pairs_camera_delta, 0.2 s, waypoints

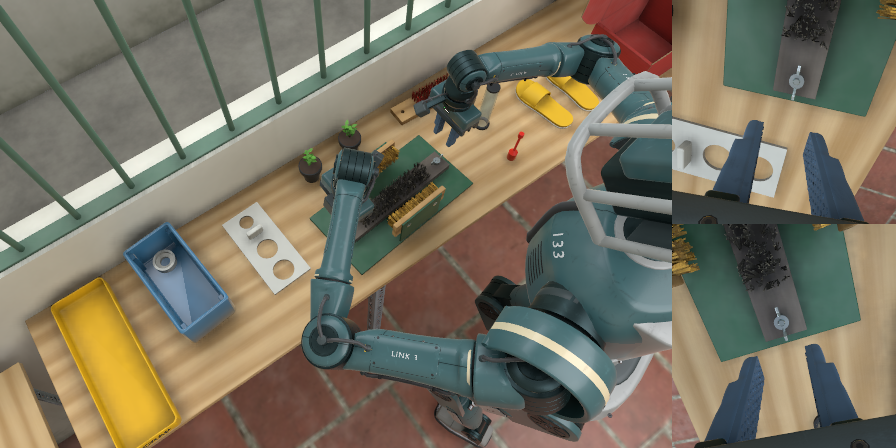R 246 -202 1230, -2 44 90, -59 -73 34, 32. L 11 -19 1145, -10 38 92, 60 76 -25, 32. Base. Camera 1166, -4 -43 -90

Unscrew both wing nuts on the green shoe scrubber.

R: position x=-4 y=+15 z=+28 rotation rx=+0.1 ry=+0.6 rz=-3.7 | L: position x=+11 y=+7 z=+40 rotation rx=-1.8 ry=+4.7 rz=-3.2 | base forward=+0 left=+0 turn_left=+0.0
